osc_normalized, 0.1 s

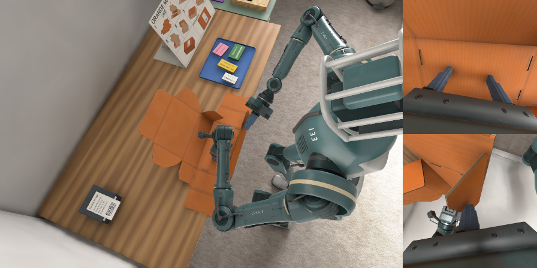R 332 -53 68, 26 86 -44, -81 -5 -59, 0. L 413 75 16, 9 -1 -100, -13 -99 0, 80. Base. Camera 266 474 1171, 20 -35 -91, -93 -37 -6

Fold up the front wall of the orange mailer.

[0.055, 0.004, -0.031, -0.037, 0.012, 0.019, 0.99, 0.000, 0.000, 0.000, 0.000, 0.000, 0.000, -0.45, 0.000, 0.000, 0.000]
